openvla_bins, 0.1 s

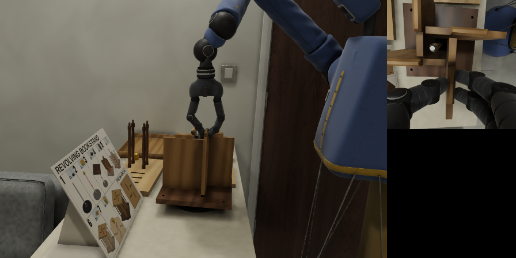R 45 4 1212, 3 97 24, 99 0 -12, 6, tips 0 -15 176, 15 13 178, -15 13 178. Base. Camera 581, 4 -97 -24

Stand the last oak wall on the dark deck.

127 129 129 128 129 128 0 128 128 128 128 128 128 128 128 128 128 128 128
